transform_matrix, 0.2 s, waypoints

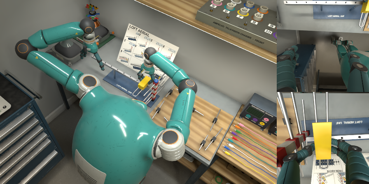R 435 148 146, -1 2 -100, -5 100 2, 33, tips 0 -25 144, 12 25 146, -12 25 146. L 213 376 333, 0 0 -100, 0 -100 0, 126, tips 0 75 145, 12 -74 147, -12 -74 147. Base. Camera -361 -315 1186, 52 34 -78, 60 -80 6
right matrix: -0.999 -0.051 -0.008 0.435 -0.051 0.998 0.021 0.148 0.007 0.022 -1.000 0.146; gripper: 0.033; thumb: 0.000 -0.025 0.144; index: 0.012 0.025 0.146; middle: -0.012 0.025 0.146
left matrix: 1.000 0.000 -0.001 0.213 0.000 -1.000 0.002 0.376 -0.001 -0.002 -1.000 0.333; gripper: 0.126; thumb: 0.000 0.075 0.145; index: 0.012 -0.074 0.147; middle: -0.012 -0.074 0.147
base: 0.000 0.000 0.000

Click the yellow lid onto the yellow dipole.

right matrix: -0.999 -0.051 -0.013 0.435 -0.051 0.999 0.014 0.147 0.013 0.015 -1.000 0.139; gripper: 0.018; thumb: 0.000 0.004 0.133; index: 0.012 0.002 0.138; middle: -0.012 0.003 0.138
left matrix: 1.000 0.000 -0.001 0.215 0.000 -1.000 0.001 0.377 -0.001 -0.001 -1.000 0.333
